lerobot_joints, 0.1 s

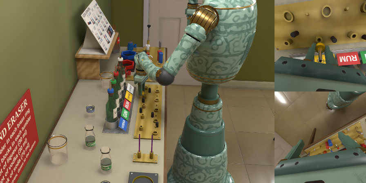R joints -6 126 -26 133 112 -49 45, 255 -417 293, -1 0 -100, -1 100 0, 110. L joints 24 25 -51 92 68 -109 81, 368 157 43, -1 1 -100, -1 100 1, 29. Torso joints 520. Base. Camera -300 1708 1011, 36 -79 -50, -91 -41 1
{"right_j1.pos": -6.0, "right_j2.pos": 126.0, "right_j3.pos": -26.1, "right_j4.pos": 133.3, "right_j5.pos": 112.5, "right_j6.pos": -49.5, "right_j7.pos": 45.3, "right_grip.pos": 100, "left_j1.pos": 24.3, "left_j2.pos": 24.8, "left_j3.pos": -50.9, "left_j4.pos": 92.3, "left_j5.pos": 68.3, "left_j6.pos": -108.8, "left_j7.pos": 81.4, "left_grip.pos": 27, "t1.pos": 520.2, "forward.pos": 0.0, "left.pos": 0.0, "turn_left.pos": 0.0}

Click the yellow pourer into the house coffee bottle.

{"right_j1.pos": -6.0, "right_j2.pos": 126.0, "right_j3.pos": -26.1, "right_j4.pos": 133.3, "right_j5.pos": 112.5, "right_j6.pos": -49.5, "right_j7.pos": 45.2, "right_grip.pos": 100, "left_j1.pos": 24.3, "left_j2.pos": 24.8, "left_j3.pos": -51.0, "left_j4.pos": 92.2, "left_j5.pos": 68.2, "left_j6.pos": -108.7, "left_j7.pos": 81.4, "left_grip.pos": 0, "t1.pos": 520.2, "forward.pos": 0.0, "left.pos": -0.2, "turn_left.pos": 0.0}
